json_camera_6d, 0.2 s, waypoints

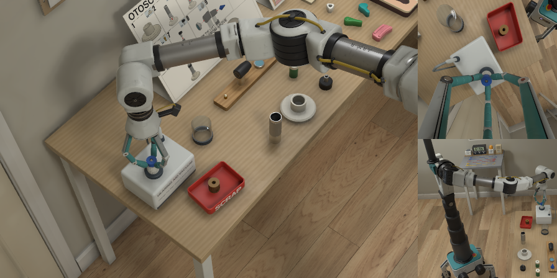R -141 55 1726, 6 57 82, -18 81 -56, 21, tips 0 -19 199, 14 7 199, -14 10 200. Base. Camera 2350, -6 -57 -82
{"arm": {"position": [-0.141, 0.055, 1.726], "rotation": [0.982, 0.114, -0.152, -0.180, 0.812, -0.556], "gripper": 0.021, "thumb": [0.000, -0.019, 0.199], "index": [0.014, 0.007, 0.199], "middle": [-0.014, 0.010, 0.200]}, "base": [0.000, 0.000, 0.000]}

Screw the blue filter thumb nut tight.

{"arm": {"position": [-0.142, 0.053, 1.725], "rotation": [0.983, 0.106, -0.148, -0.172, 0.812, -0.558], "gripper": 0.023, "thumb": [0.000, -0.019, 0.199], "index": [0.014, 0.007, 0.199], "middle": [-0.015, 0.011, 0.200]}, "base": [0.000, 0.000, 0.000]}
